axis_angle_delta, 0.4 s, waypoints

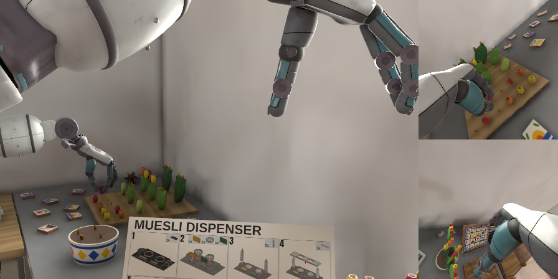R 696 -651 561, 8 -6 -99, 80 -59 10, 119, tips 21 -14 152, 30 130 154, 6 130 155. L 567 582 92, 0 1 -100, -99 12 0, 9, tips 22 -43 153, 34 -71 155, 9 -75 154. Camera 363 -1115 629, 34 92 -21, 94 -35 1

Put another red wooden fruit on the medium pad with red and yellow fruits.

right position: 0.1 0.0 -0.1; thumb: 0.0 0.0 0.0; index: 0.0 0.0 0.0; middle: 0.0 0.0 0.0
left position: 9.2 -1.9 6.4; rotation: 0.24 0.06 -0.97 4.8; gripper: 0.0; thumb: 0.1 -0.5 -0.2; index: -0.1 0.3 0.0; middle: 0.0 0.1 -0.1
